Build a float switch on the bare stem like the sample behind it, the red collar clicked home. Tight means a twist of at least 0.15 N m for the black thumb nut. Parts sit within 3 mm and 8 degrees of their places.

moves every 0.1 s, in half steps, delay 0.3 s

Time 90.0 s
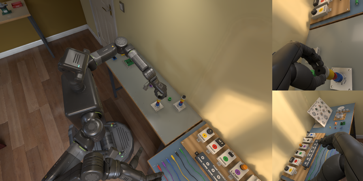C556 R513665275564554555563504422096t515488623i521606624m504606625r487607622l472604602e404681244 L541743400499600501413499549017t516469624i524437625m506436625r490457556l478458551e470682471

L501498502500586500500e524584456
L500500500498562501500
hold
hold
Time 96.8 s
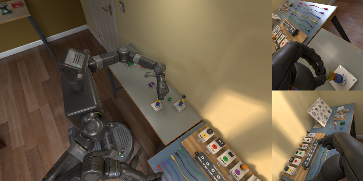C556 R513665275564554555563504422096t515488623i521606624m504606625r487607622l472604602e405681244 L541743400500600499476501597018t516470625i524436626m506437625r490457556l478458551e473698466

L501500504500414500500t500502500i500497500m500497500e478482532
L501498502500410500500t500503500i500497500m500497500e485488521
L500498500498410501500
L503498501498406501500m500498500r500500503l500501501
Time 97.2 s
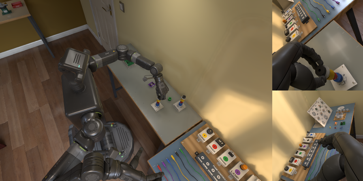C556 R513665275564554555563504422096t515488623i521606624m504606625r487607622l472604602e405681244 L541743400500600500445499583023t515472625i524434626m506435625r490457556l478458551e471697470

L503500503500402500500r500502506l501502505
L503500503500396500500r500501503l500501504
L501498504500390500500r500502505l500501503
L501500504500382500500r500501504l500500502
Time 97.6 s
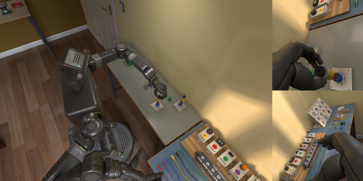C556 R513665275564554555563504422096t515488623i521606624m504606625r487607622l472604602e405681244 L541743400499600500410499544028t515475625i524432626m506433625r490457557l478459551e469694472

L501500504502378499500r500502503e552504408
L501500502501376502500r500500502l501500502e550500398
L499498503501376504500r500500502e548474393
L499500503501378504500l500500502e539456397
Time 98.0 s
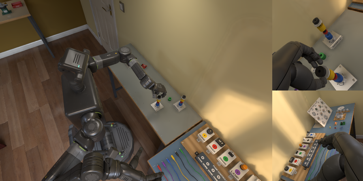C556 R513665275564554555563504422096t515488623i521606624m504606625r487607622l472604602e405681244 L541743400500600499407500462028t515475625i524432626m506432625r490459564l478460556e476696462

L500498504503378501500e535458392
L500498504501378502500e523466396
L499500503501378502500e515464395
L499496503500396500500l501501501e511462408
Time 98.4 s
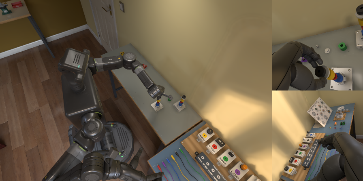C556 R513665275564554555563504422096t515488623i521606624m504606625r487607622l472604602e405681244 L541743400500600499456499410028t515475625i524432626m506432625r490460566l479460558e485692443

L501498502500438500500
hold
hold
L500500504500500500500t500494500i500506500m500504500
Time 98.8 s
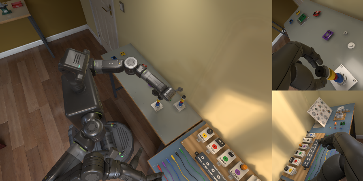C556 R513665275564554555563504422096t515488623i521606624m504606625r487607622l472604602e405681244 L541743400500600500540500408028t515475625i524432626m506432625r490460566l479461560e489685424

Lm500510500
Lt500494499i500507499m500505500
Lt500498499i500502499m500500499
Lt500492498i499503499m500501499r500500499l500500499
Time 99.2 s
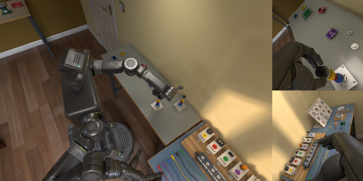C556 R513665275564554555563504422096t515488623i521606624m504606625r487607622l472604602e405681244 L541743400500600500544500410023t515472625i524435626m506434625r490460566l479461560e489684421

Lt501487496i499505498m500504498r500500497l500500498
L499500503500518500500t501488497l501500497
L501500502500560500500i499506498r500500497
L501500504498600501500r500500497l501499497e493488576
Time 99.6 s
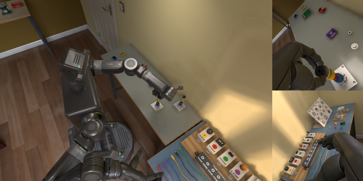C556 R513665275564554555563504422096t515488623i521606624m504606625r487607622l472604602e405681244 L541743400500600500544500410019t515471624i524436625m506436625r490460566l479461559e489685421

L500498504498620501500r500500497e488496595
L500498504499622498500t501488497i499507498m499505498r500500497l500500498
L501498502499622498500t501487496i499508498m499506498r500500497l500500498
L500500500500622500500t501485496i499509498l500500498e466490599
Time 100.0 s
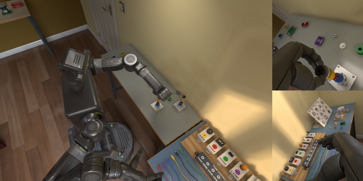C556 R513665275564554555563504422096t515488623i521606624m504606625r487607622l472604602e405681244 L541743400499600500499500400018t515470624i524436625m507437625r490460562l479461556e488682429

L500500500500622500500r500499498l500499498
L500500500498622501500t500486496
L501500502498622501500r499499498l500499499
L501500502498618501500e453500577
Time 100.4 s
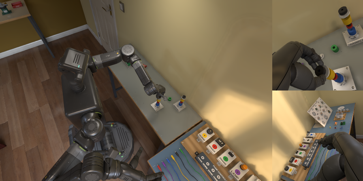C556 R513665275564554555563504422096t515488623i521606624m504606625r487607622l472604602e405681244 L541743400500600500432500426017t516470624i524437625m506437625r490460559l479460553e483681449

L501500502497604499500
L501500502497594499500r500498499l500499499
L501500502498586501500
L503500503498582501500
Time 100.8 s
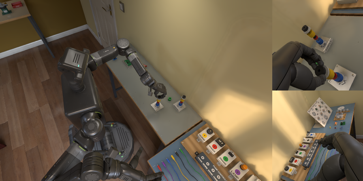C556 R513665275564554555563504422096t515488623i521606624m504606625r487607622l472604602e404681244 L541743400499600500400499509017t516469624i525437626m506437625r490459557l479459552e474681466

L503500503498576501500
L501498504499578498500
L501498502499584498500t499490497i498507498m501504499e513570480
L501498502499588498500e521586461
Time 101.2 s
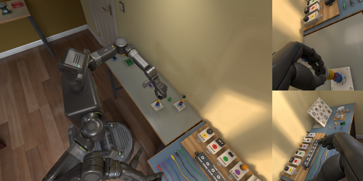C556 R513665275564554555563504422096t515488623i521606624m504606625r487607622l472604602e405681244 L541743400499600500418499557017t516469624i525437626m506437625r490457556l478458551e470683472

L500500500498570501500e520572458
L499500503498538501500
L499500503500512500500
hold
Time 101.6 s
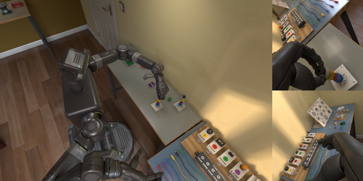C556 R513665275564554555563504422096t515488623i521606624m504606625r487607622l472604602e405682244 L541743400500600500467500594018t515470624i524437626m506437625r490457556l478458551e472695469

hold
hold
Lt500490497i499506498m500503498
L501500502500496500500t500495499i500503499m500502499
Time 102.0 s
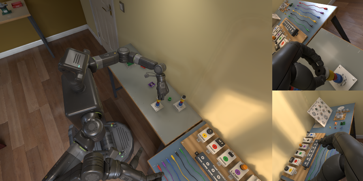C556 R513665275564554555563504422096t515488623i521606624m504606625r487607622l472604602e405681244 L541743400500600499476501597018t515470624i524437626m506437625r490457556l478458551e473699465

L501500502500488500500t500501500i500499500m500500501
L501500504500460500500m500499500
L501500504502432499500t500501500i500498500m500498500
L500498504500414500500t500502500i500498500m500498500
L501498502500410500500t500503500i500497500m500497500
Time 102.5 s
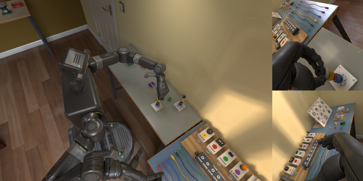C556 R513665275564554555563504422096t515488623i521606624m504606625r487607622l472604602e405681244 L541743400500600499473501596020t515471624i524436626m506436625r490457556l478458551e473699466

L500498500498410501500i500497500m500497500e495488509
L502498499498408501500r500501502l500501501
L503500501500404500500r500503503l501503503
L503500503500396500500r500502506l501502505
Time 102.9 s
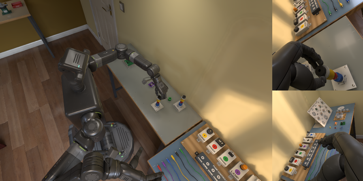C556 R513665275564554555563504422096t515488623i521606624m504606625r487607622l472604602e405681244 L541744400500600500429500570025t515474624i524433626m507434625r490457556l478458551e469695472

L503498503500388500500r500501504e542498443
L501498504500382500500l500500502
L501498504501378502500r500500502l500500502
L501500504501378502500e550508398
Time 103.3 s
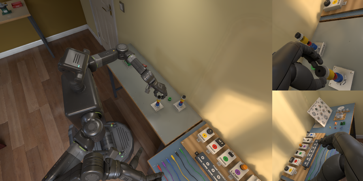C556 R513665275564554555563504422096t515488623i521606624m504606625r487607622l472604602e405681244 L541744400500600500402500521028t515475624i524431626m507432625r490459558l479461553e471695469

L501500502501378502500r500500502e547480395
L499500503503378501500r500500502l500500502e541454396
L500498504501376504500r500500502e535454392
L500498504501378502500r500500502e525464395
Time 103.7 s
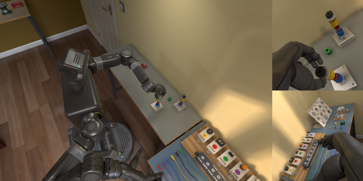C556 R513665275564554555563504422096t515488623i521606624m504606625r487607622l472604602e405681244 L541743400500600499422499437028t515475624i524431626m507432625r490460563l478461557e481696453

L499498503501378502500l501500501e516462395
L499498503501392502500e509466404
L501496502500434500500
L501498504500474500500
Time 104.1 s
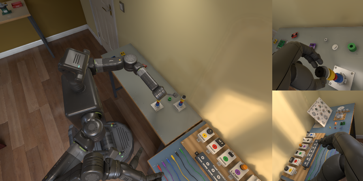C556 R513665275564554555563504422096t515488623i521606624m504606625r487607622l472604602e405681244 L541744400500600499495499400028t515475624i524431626m507432625r490460565l478461559e488689433

hold
L500500504t500496500i499505500m500504500
Lt500495500i499506500m500505500
Lt500495500i500506500m500505500
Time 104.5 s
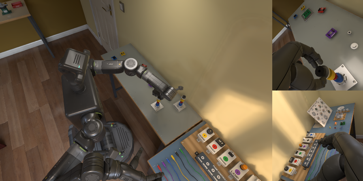C556 R513665275564554555563504422096t515488623i521606624m504606625r487607622l472604602e405681244 L541743400500600500543500410028t515475624i524431626m507432625r490460566l479461560e489685421

Lt501500500i500506500m500505500
Lt501496499i500503499m500502499
Lt501489497i499504498m500503498r500500498l500500498
Lt501483495i499505498m499504498r500500497
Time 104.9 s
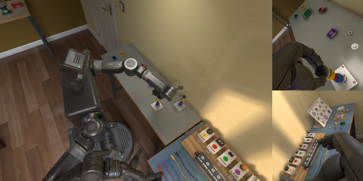C556 R513665275564554555563504422096t515488623i521606624m504606625r487607622l472604602e405681244 L541743400500600500544500410021t515472625i524436626m507436626r490460566l479461560e489685421

Li499506498m499505498r500500497l501500497
L499500503500514500500i499508498m500507498r500500497
L501500502500556500500r500500497l501499497
L501500504500598500500r500500497e492484576
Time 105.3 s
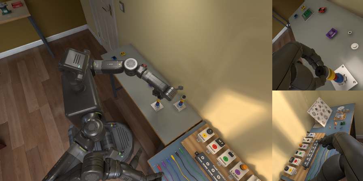C556 R513665275564554555563504422096t515488623i521606624m504606625r487607622l472604602e405681244 L541743400500600500544500410018t515471624i524437625m506437625r490460564l479461558e489685421

L500500504498618501500t501487497m499506498r500500497l500500498e489494592
L500500504497622499500m499505498r500499497l500500498
L501500502497622499500t501485496l500500498
L500500500500622500500r500499498l500499498e469494596
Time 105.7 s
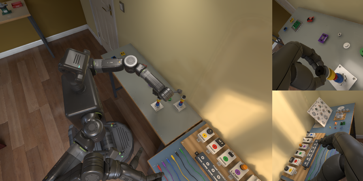C556 R513665275564554555563504422096t515488623i521606624m504606625r487607622l472604602e405681244 L541743400500600500512500401018t515470624i524437626m507438625r490460561l479460555e489683428

L500500500500622500500
L500500500500622500500r499499499l500499499
L501500502498622501500e449496593
L501500502498618501500
